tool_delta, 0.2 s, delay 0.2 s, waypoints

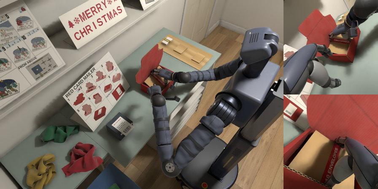R 113 1119 980, -35 90 25, -74 -43 52, 96, tips 15 -26 116, 22 119 117, 4 119 119, -12 119 114, -28 108 100. L 87 1020 766, -2 97 26, 7 26 -96, 72, tips 15 -4 125, 24 -91 125, 7 -91 125, -10 -40 66, -21 -39 60. Base. Camera 2033, 0 79 61, 100 0 0

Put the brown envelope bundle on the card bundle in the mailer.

R503510488500500500500t498493494i500508493m500508493r500508494l499510492 L500500500500500500501t500500500i500500500m500500500r500500500l500500500
